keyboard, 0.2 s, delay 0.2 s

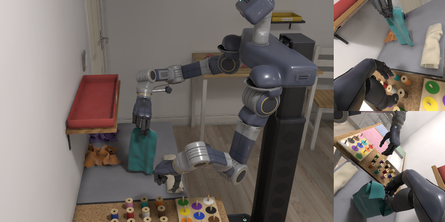R -95 726 1268, -16 98 -8, 9 -7 -99, 0, tips 17 43 122, 23 59 125, 7 55 124, -10 43 56, -22 42 51. L 5 800 1011, -7 100 6, 76 10 -64, 44, tips 15 -17 124, 24 -77 125, 7 -77 125, -10 -40 66, -21 -39 59. Base. Camera 942, 0 44 90, 100 0 0

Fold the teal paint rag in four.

R> d1 f7 s9
